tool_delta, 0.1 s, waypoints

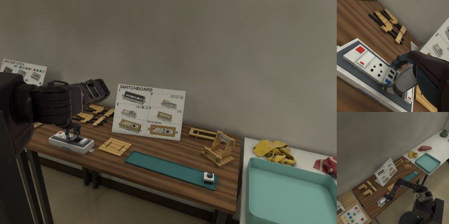R -464 666 992, -2 100 2, 33 -1 95, 39, tips 13 12 104, 20 64 105, 5 64 105, -9 35 47, -18 35 43. Base. Camera 722, 3 44 90, 100 -7 0

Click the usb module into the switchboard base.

R499498510501500500486t503525494i498486497m500488497r501499501l500500500 B500500500
